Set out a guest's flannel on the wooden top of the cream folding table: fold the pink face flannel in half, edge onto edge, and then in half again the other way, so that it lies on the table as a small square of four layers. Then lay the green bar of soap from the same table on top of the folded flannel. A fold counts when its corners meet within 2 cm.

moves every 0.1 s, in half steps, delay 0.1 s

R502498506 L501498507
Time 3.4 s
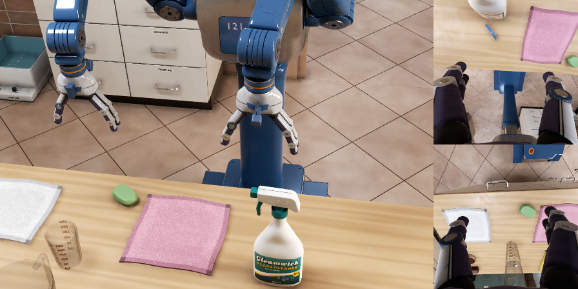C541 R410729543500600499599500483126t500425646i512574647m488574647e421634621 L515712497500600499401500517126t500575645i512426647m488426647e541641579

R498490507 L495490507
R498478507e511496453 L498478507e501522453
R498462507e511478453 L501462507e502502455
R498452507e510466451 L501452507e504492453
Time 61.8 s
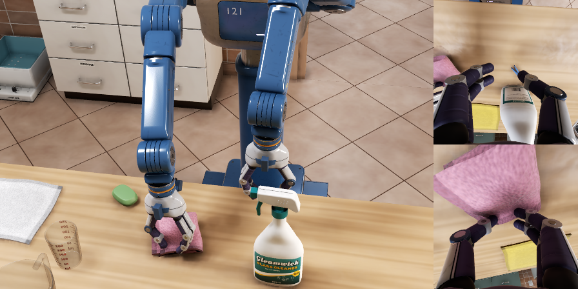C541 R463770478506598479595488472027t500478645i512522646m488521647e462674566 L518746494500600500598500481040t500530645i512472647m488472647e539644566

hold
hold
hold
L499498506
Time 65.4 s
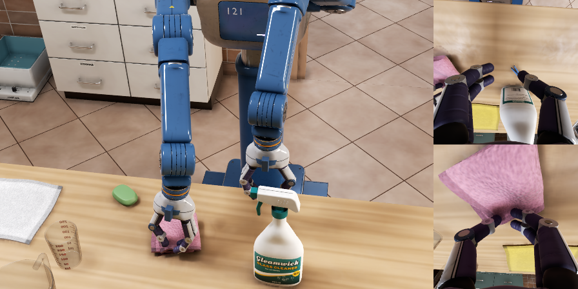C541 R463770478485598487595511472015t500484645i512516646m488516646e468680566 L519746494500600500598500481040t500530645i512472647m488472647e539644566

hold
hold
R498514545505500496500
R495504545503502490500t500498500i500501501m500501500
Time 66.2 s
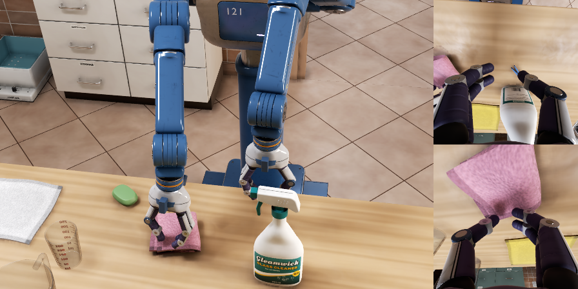C541 R461765479492598482595502470024t500479645i512520646m488520646e467671567 L518746494500600500598500481040t500530645i512472647m488472647e539644566

R480492529495504481500
R471490525493504478500i500501500
R459490522490504475500
R452494523488504472500
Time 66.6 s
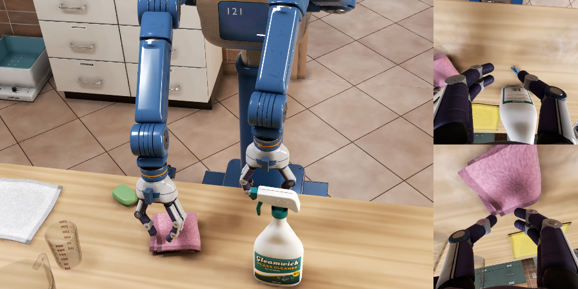C541 R457761480504597475594488468029t500476645i512522646m488523646e462663569 L518746494500600500598500481040t500530645i512472647m488472647e539644566

R449496523486504473500
R451494521486504473500
R453490514486506473500
R456492515487504474500
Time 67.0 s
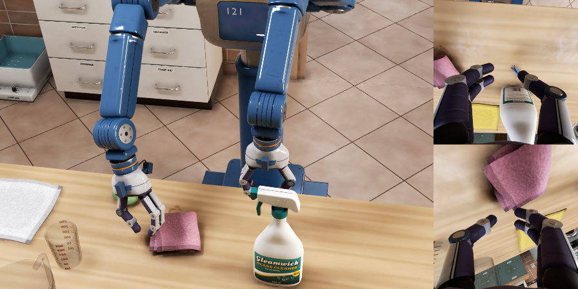C541 R447760483522591466588467467030t500476645i512523646m488523646e449658572 L518746494500600500598500481040t500530645i512472647m488472647e539644566

R464494516489504480500
R476496511492502486500
R489496509
R498498507498500497500
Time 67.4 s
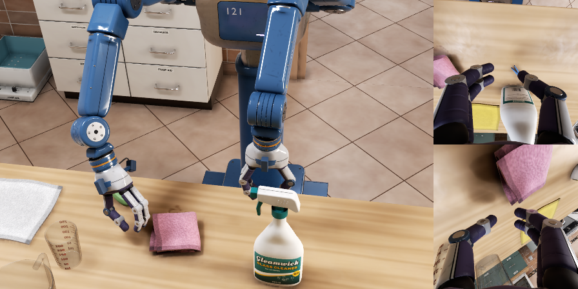C541 R440760485532585459582453467030t500476645i512523646m488523646e439658575 L518746494500600500598500481040t500530645i512472647m488472647e539644566

hold
hold
R501500504495496497500
R499504506490492490500
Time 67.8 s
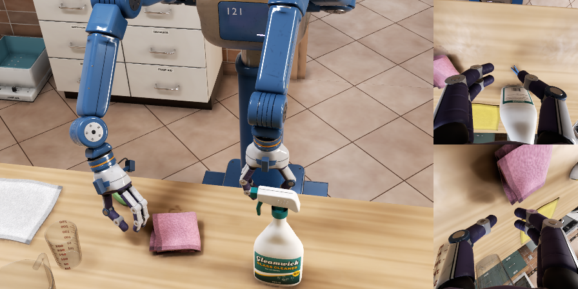C541 R440760485533585459582453468030t500476645i512523646m488523646e438658575 L518746494500600500598500481040t500530645i512472647m488472647e539644566

R499508506486488486500
R497508505484484482500
R495508504481484482500
R495510504479484481500
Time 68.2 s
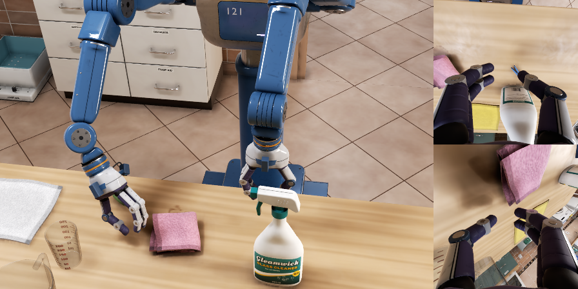C541 R440761484546577455579442481030t500476645i512523646m488523646e433662575 L518746494500600500598500481040t500530645i512472647m488472647e539644566

R498510504479484481500
R498510504481484482500
R498510507482484481500
R500512510484484480500
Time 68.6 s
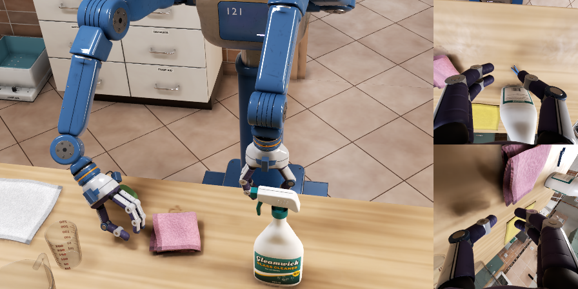C541 R439764484560563451572430498030t500476645i512523646m488523646e428671574 L518746494500600500598500481040t500530645i512472647m488472647e539644566

R502512512488488484500
R501512514491492489500
R505506516497496492500
R506504518
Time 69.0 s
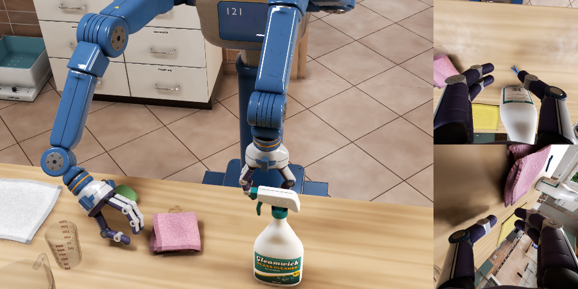C541 R439765483570553452564424510030t500476645i512523646m488523646e426682574 L518746494500600500598500481040t500530645i512472647m488472647e539644566

hold
hold
R511500514505502506500
R516496510510504513500
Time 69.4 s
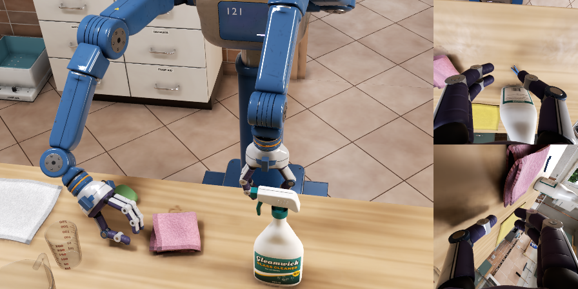C541 R439765483570552452564424511030t500476645i512523646m488523646e425683574 L518746494500600500598500481040t500530645i512472647m488472647e539644566

R523490507515508522500
R527488504520510528500
R530484502519508531500
R530486502519508531500
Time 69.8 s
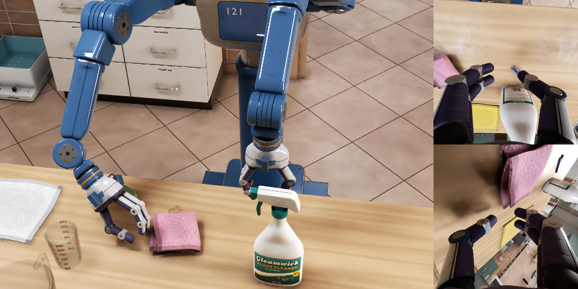C541 R443764482558568455576435500030t500476645i512523646m488523646e430673573 L518746494500600500598500481040t500530645i512472647m488472647e539644566

R531488501519508531500
R534490498518508529500
R537492499517508528500
R540496499517508525500
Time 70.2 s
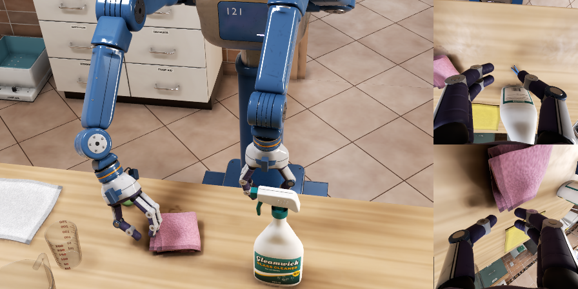C541 R448763481540584462587453488030t500476645i512523646m488523646e440664572 L518746494500600500598500481040t500530645i512472647m488472647e539644566

R543500499517506525500
R545506502517506525500
R543510506520508525500
R541514510520508522500
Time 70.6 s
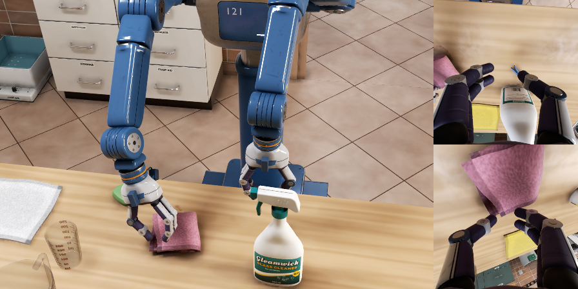C541 R456763480522593471593471479030t500476645i512523646m488523646e452663569 L518746494500600500598500481040t500530645i512472647m488472647e539644566

R534518517518506519500
R527526524514504514500
R515534529512502508500
R509540531511502504500
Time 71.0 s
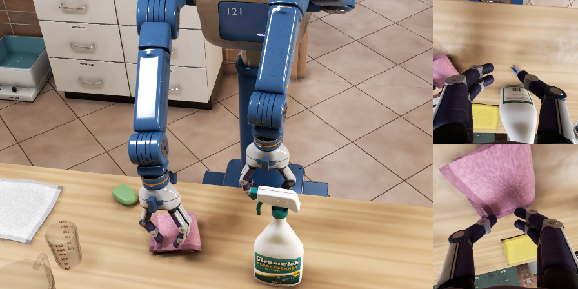C541 R462765478509597479595486473030t500476645i512523646m488523646e461669567 L518746494500600500598500481040t500530645i512472647m488472647e539644566

R505534532
hold
hold
hold
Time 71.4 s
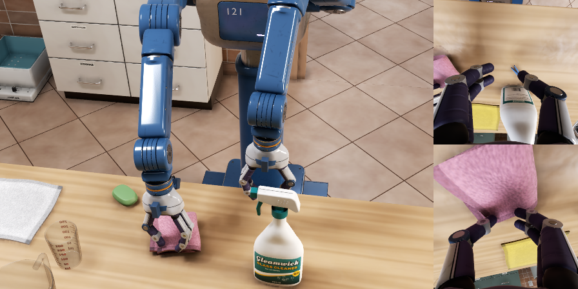C541 R462768478507598480595488472030t500476645i512523646m488523646e462673566 L518746494500600500598500481040t500530645i512472647m488472647e539644566

hold
R500520536
R501526537
R503534536
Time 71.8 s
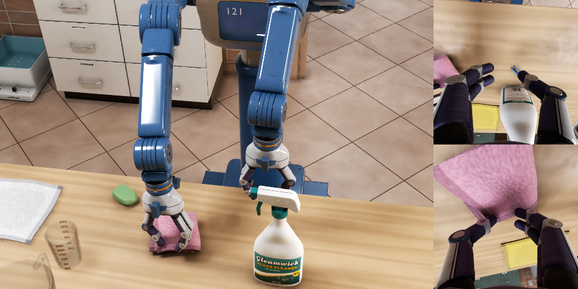C541 R462768478507598480595487472030t500476645i512523646m488523646e462673566 L518746494500600500598500481040t500530645i512472647m488472647e539644566

R504536537
R503534536
hold
hold
